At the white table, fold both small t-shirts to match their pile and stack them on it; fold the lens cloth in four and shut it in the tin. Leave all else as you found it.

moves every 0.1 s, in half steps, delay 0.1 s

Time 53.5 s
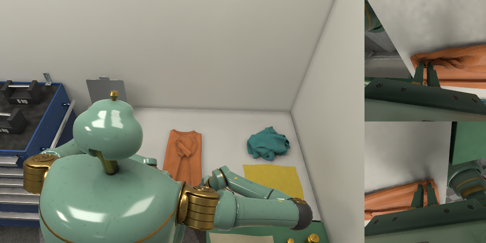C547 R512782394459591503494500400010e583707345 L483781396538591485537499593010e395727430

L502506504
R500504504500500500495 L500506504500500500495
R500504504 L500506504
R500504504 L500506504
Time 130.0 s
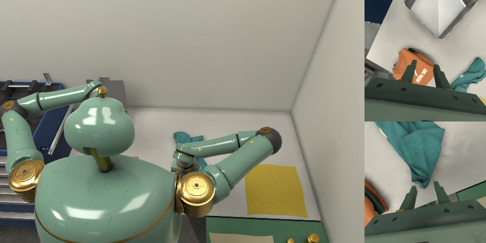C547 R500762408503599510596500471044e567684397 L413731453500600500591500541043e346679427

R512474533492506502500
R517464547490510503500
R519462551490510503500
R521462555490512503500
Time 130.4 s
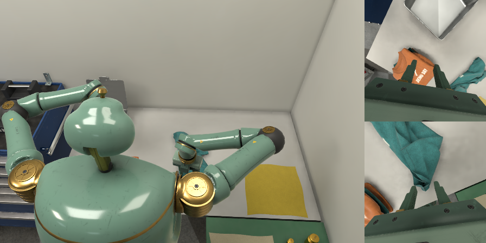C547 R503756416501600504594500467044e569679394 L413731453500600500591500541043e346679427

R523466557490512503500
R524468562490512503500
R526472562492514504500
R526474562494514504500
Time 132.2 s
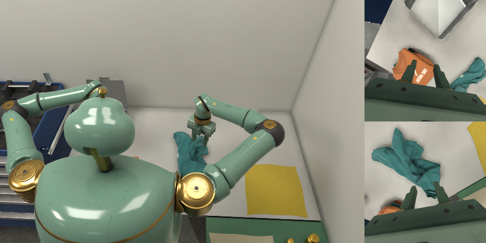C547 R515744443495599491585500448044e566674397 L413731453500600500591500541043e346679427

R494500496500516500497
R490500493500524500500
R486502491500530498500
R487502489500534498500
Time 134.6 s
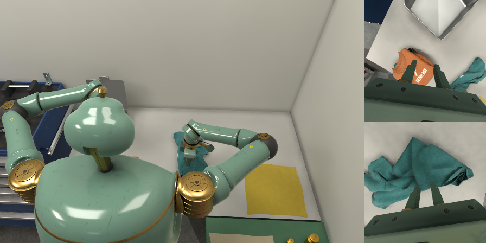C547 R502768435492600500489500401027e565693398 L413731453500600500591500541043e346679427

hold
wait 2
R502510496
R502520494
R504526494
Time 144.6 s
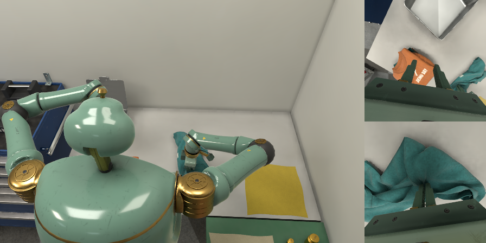C547 R503781434491600501489500401005e564699397 L413731453500600500591500541043e346679427

hold
R500502498
hold
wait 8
R502490496500498500500
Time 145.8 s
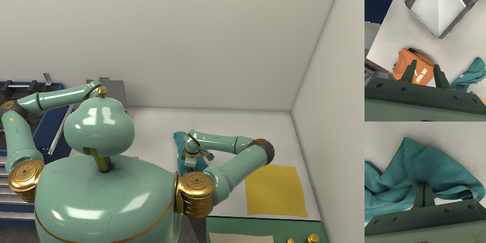C547 R503781434491600501489500401002e564699397 L413731453500600500591500541043e346679427

R506476492500494500500
R515460487500488502500
R521448483500486504500
R525446481500486502500
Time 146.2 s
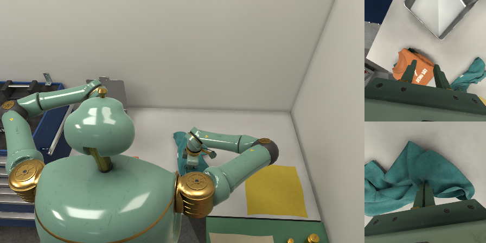C547 R506773432490599501496500400002e568695393 L413731453500600500591500541043e346679427

R529450478498486502500
R533454476498484502500
R536458474498484502500
R538462470500486502500
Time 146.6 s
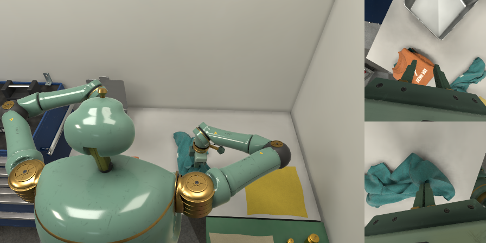C547 R513763427489599499507500400002e575688385 L413731453500600500591500541043e346679427

R540466468500486504500
R544474467498484504500
R548482465498482502500
R548494465500480502500
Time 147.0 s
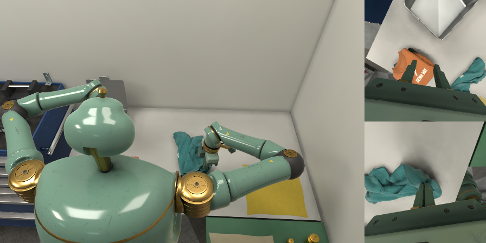C547 R523757420486599497519500402002e580685372 L413731453500600500591500541043e346679427

R548506465500480504500
R544522467498480504500
R538532472498480502500
R527534482500482502500
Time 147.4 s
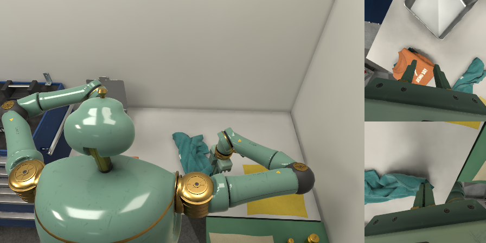C547 R532761413485599494534500406002e583686361 L413731453500600500591500541043e346679427

R517528487500488502500
R508514494500494500500
R502504498
hold
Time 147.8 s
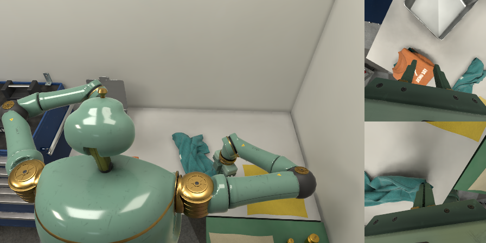C547 R535765411484599493539500408002e583686359 L413731453500600500591500541043e346679427

hold
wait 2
L516500493498494498500
L537500488498488496497
L563502480496478494500
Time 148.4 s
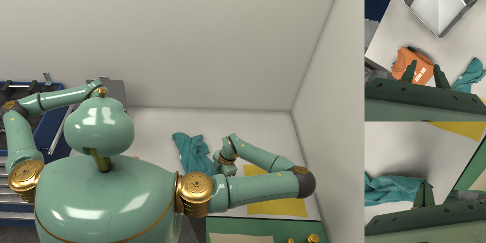C547 R535765411484599493539500408002e583686359 L417731452501600499589499545040e348680429

L584504473494472492500
L594506472492468492500
L592508471492468492497
L594510470493466490500
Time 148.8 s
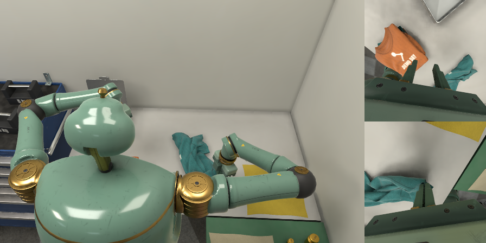C547 R535765411484599493539500408002e583686360 L436733446507600495577498564037e361685434

L594512470495466490500
L594514472495468490500e570544510
L594516474495468490496
L592518471495468490500
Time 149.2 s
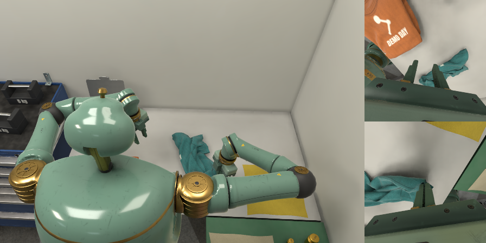C547 R535765411484599493539500408002e583686360 L456736440514599493559497581033e377693437

L594522472495468490500
L592526473495468490500
L590528475495470490497
L588530475495470490500
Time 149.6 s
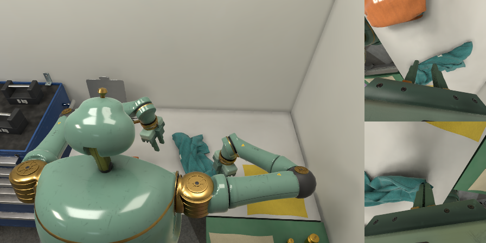C547 R535765411484599493539500408002e583686360 L476741434522597493538498592030e392701435

L586534477494472492500e567546478
L584542477496476492500e568546472
L581550479498478494500
L575556482498484494500e558524471
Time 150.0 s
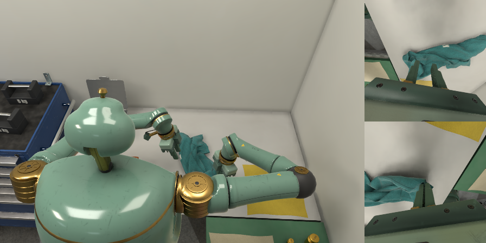C547 R535765411484599493539500408002e583686359 L494750429528596494520500598030e407709430

R500500498 L565566484498490496497e552522473
L551576489e542520474
L536580494502498498500e532524474
L522566497
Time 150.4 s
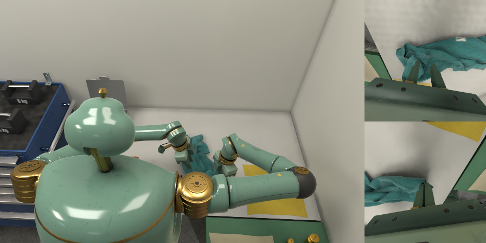C547 R535765411484599493539500408002e583686359 L506766427530595495515501599027e417714424

L508548498
L502526500
hold
hold
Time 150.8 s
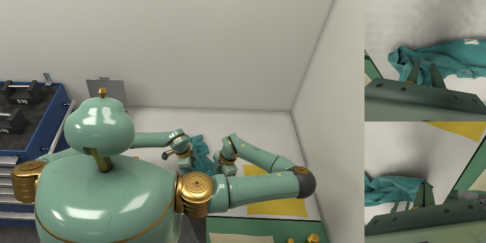C547 R535765411484599493539500408002e583686359 L508772427530595495515500599027e419717422

hold
hold
hold
L498500502
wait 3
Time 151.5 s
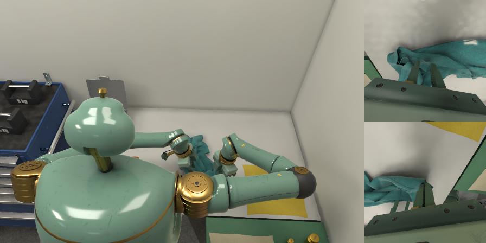C547 R535765411484599493539500408002e583686359 L507773427530595495515500599027e419717422

L498506496
L500512494500500500497
L500516494
L500516494
L500516494
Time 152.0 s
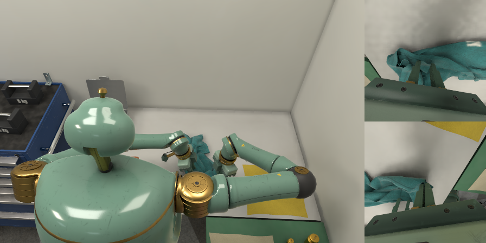C547 R535765411484599493539500408002e583686359 L507775426530595495515500599024e419718421

L500514494
L500510496
hold
hold
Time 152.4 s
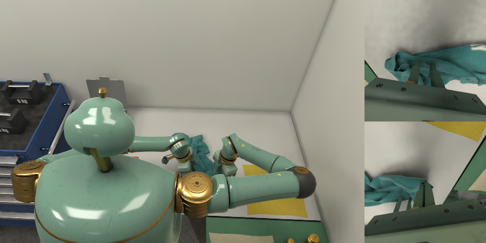C547 R535765411484599493539500408002e583686359 L508778425530595495515500599024e419719420

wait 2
L500502498
hold
L500502498
L500502500
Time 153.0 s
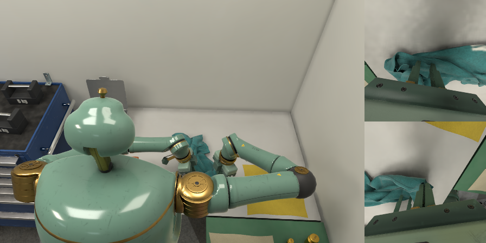C547 R535765411484599493539500408002e583686359 L508778425530595495515500599024e419720420

L502504500
L502504498
hold
L500502500
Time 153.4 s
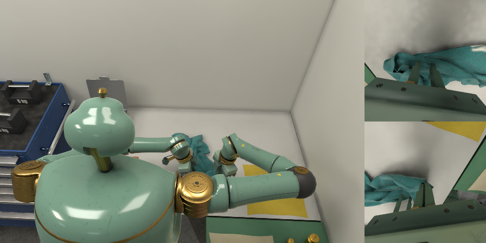C547 R535765411484599493539500408002e583686359 L508779425530595495515500599024e420720419

L500504500
hold
hold
hold
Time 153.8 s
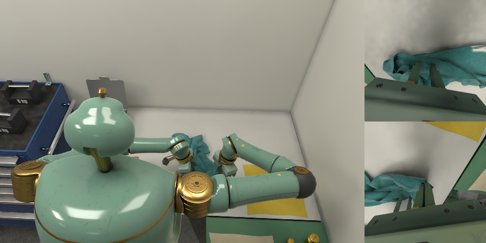C547 R535765411484599493539500408002e583686359 L508780425530595495515500599024e420720419

hold
L502502498500500500495
hold
L500502500
hold
L500504500500500500496
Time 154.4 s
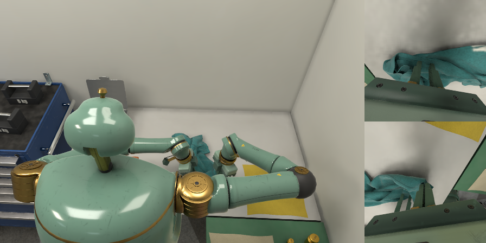C547 R535765411484599493539500408002e583686359 L508780425530595495515500599019e420720419

hold
hold
hold
L500502500500500500496
hold
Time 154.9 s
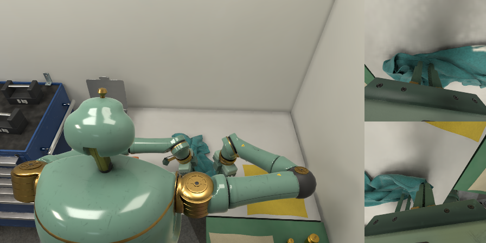C547 R535765411484599493539500408002e583686359 L508780425531595495515500599012e420720419

hold
hold
L500504498500500500497
hold
hold
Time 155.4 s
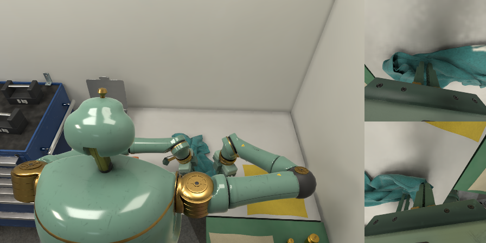C547 R535765411484599493539500408002e583686359 L508780425531595496515500599008e420720419

hold
L498502500500500500497
hold
L500504500500500500505
hold
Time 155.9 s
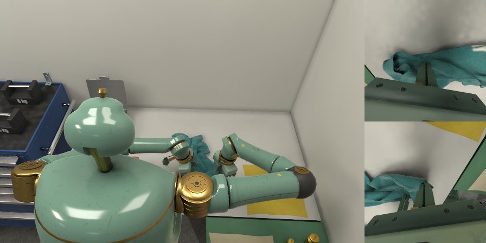C547 R535765411484599493539500408002e583686359 L508780425531595496515500599002e420720419

L500504498500498500495
hold
L498502500
hold
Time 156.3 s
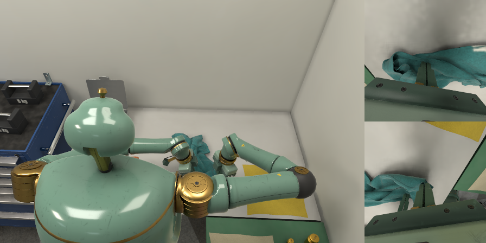C547 R535765411484599493539500408002e583686359 L508780425531595496515499599001e420720419

L500504500
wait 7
L498494500
L496482500
L492470502
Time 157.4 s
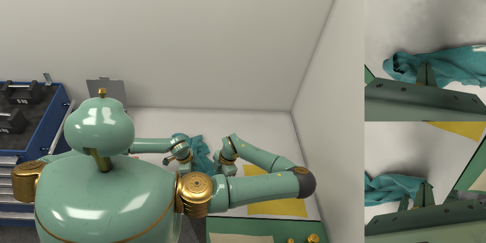C547 R535765411484599493539500408002e583686359 L508779425531595496514500599001e419719420

L488460501
L484458501
L480458501500502502500
L474462498500504502500
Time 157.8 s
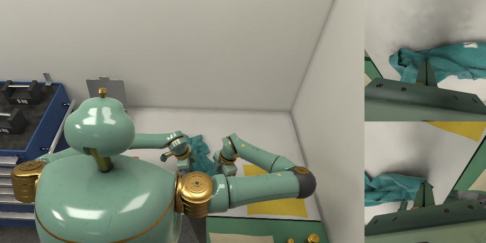C547 R535765411484599493539500408002e583686359 L505771425531595496515499599001e416715424

L470466496500506502500
L464468494500508504500
L462472492500510506500
L462476492500512506500
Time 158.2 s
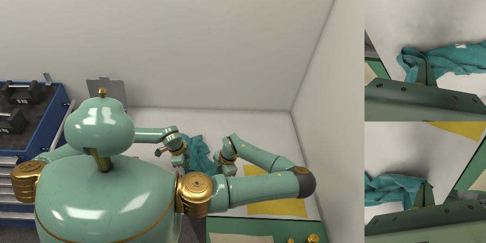C547 R535765411484599493539500408002e583686359 L498764425528596495519499598001e410711428

L461478490500512506500
L459478490502512506500
L457480489502512506500
L457482489500514506500e471490510
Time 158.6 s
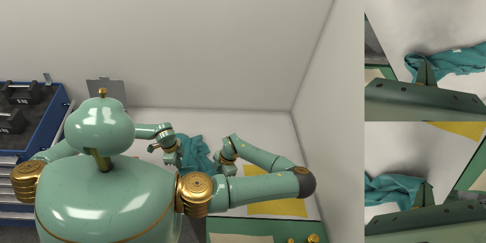C547 R535765411484599493539500408002e583686359 L490759423524597494528499596001e404707432

L459484488500514506500
L467488490500510506500
L474490494502508504500
L486494495
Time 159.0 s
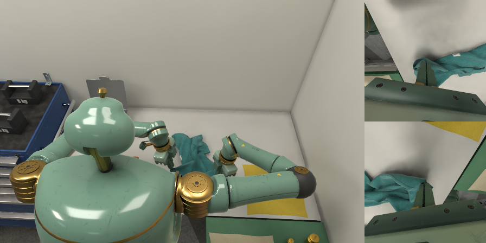C547 R535765411484599493539500408002e583686359 L482756421520598492536500593001e399705433

hold
hold
hold
hold
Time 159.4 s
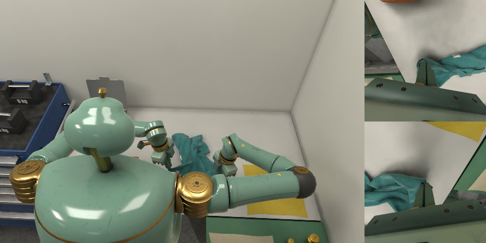C547 R535765411484599493539500408002e583686359 L481755420519598492537500593001e398705434

hold
hold
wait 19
R500498500
R500490502500498498500 L496494502500498502500
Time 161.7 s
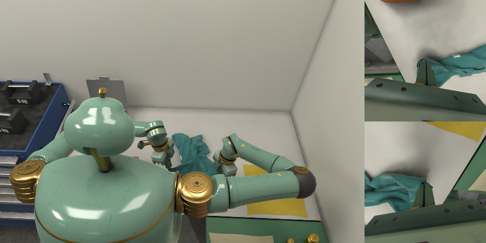C547 R535765411484599493539500408002e583686359 L481755420519598492537500593001e398705434

R500478506500498496500 L492488506500494502500
R497462512500498494500 L489478509502490504500
R497450516500496492500 L487472511504488504500
R499440518503494490500 L485462515506486504500
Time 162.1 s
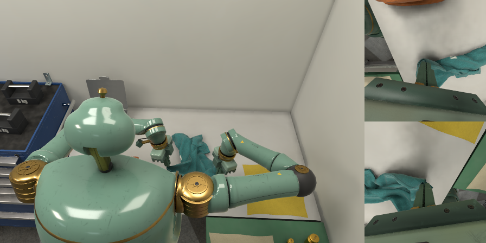C547 R535758414489599493541499409002e583685361 L479751422517598495531500595001e398701435

R501434522505494488500 L483456519506484506500
R501432524505494488500 L483452521504484506500
R500432526505494490500 L483450521504484506500
R502432526504492492500 L485448523506484506500
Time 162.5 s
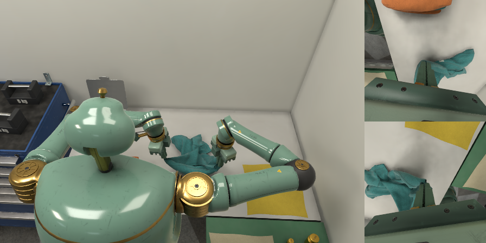C547 R535743419496600497544499410002e582681364 L475741427513599500519497598001e396693436

R502430528506492492500e497470518 L485444523506484504500
R502430528508492494500 L486444525504484502500
R502430528510490495500 L488440527506484502500
R502432528510490497500 L490438529508484502500
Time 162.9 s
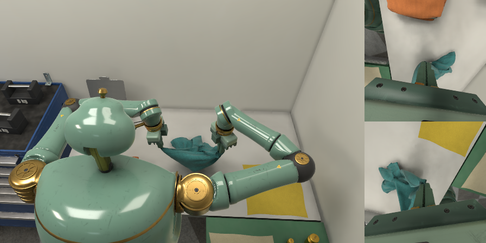C547 R535728425501600503550502414002e581675368 L472729432511599506507493600001e395684437

R502432530510488497500 L490436529508484500500
R502434532510488497500 L490434533508484498500e490464499
R502434532512488497500 L492432536510484497500
R502436530512488497500 L492432534510484497500
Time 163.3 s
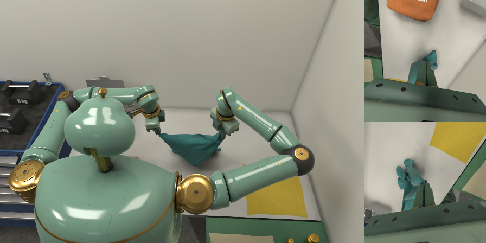C547 R536713432502599511558508419002e580670370 L470715439511599513495487599001e393675437

R502436530512486499500 L494432532510484497500
R502434530512486499500 L494432532510484495500
R502434530514488497500 L494432534510486495500
R502434530514488497500 L494430534510486495500
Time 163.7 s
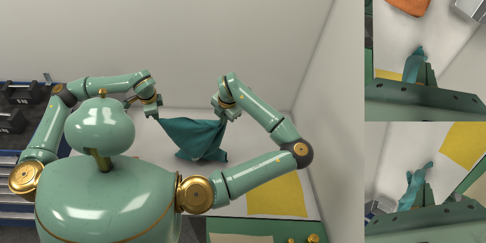C547 R537699439502598521565514426002e578666372 L469700447512597522483480597001e392665436

R502434530512488497500 L494432532510484495500
R502432532512490495500 L494432534512484495500
R502430532512490495500 L496430534512484495500
R500430530512490495500 L496430532510484495500
